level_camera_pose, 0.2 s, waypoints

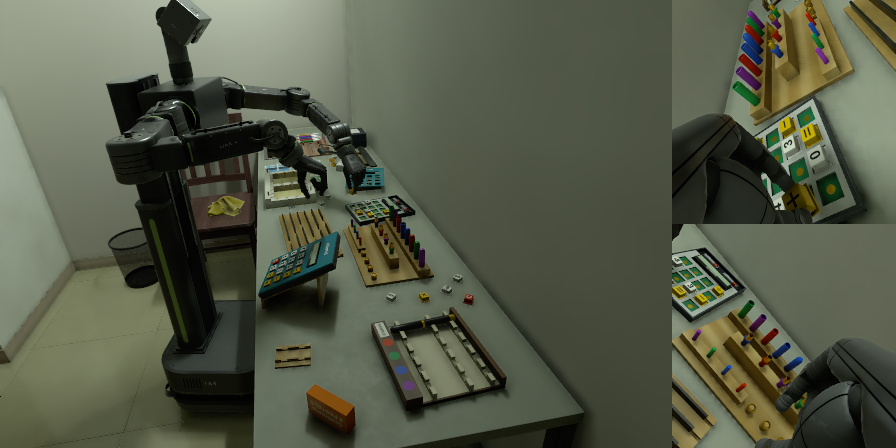R -84 429 1028, 0 100 0, 93 0 36, 13, tips 12 21 104, 12 58 105, 6 36 62, -8 34 56, -18 33 50. L 21 569 1382, 0 100 0, -51 0 86, 7, tips 13 -25 105, 13 -53 105, 6 -37 56, -8 -35 50, -18 -34 45. Base. Camera 640, -3 45 89, 100 7 0
R479607507500600500593500536013t500500500i500500500m500500500r500500500l500500500 L505642595500600500449500586007t500500500i500500500m500500500r500500500l500500500 B500500500

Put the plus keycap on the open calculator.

Rl500501499 L507643591498600498452500588000t500494498i501505499
